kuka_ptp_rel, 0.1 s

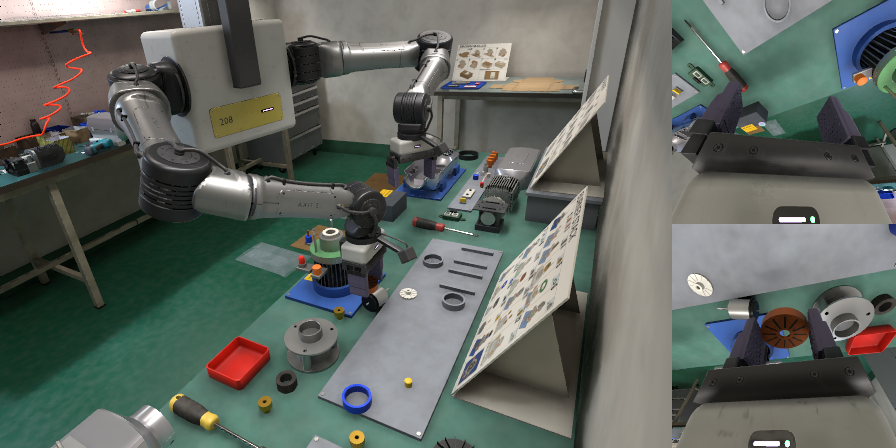R joints 77 21 -104 89 77 -71 56, 519 -60 130, 1 0 -100, 27 -96 0, 54. L joints 90 58 -108 126 79 -75 48, 400 250 232, 0 -1 -100, -38 -93 1, 94. Torso joints 451. Base. Camera 1029 -589 637, -66 60 -45, 70 71 -8

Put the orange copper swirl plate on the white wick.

R: PTP_REL {A1 1.08, A2 0.11, A3 0.61, A4 4.64, A5 -0.01, A6 -1.80, A7 4.15}
R: GRIP(44.6)
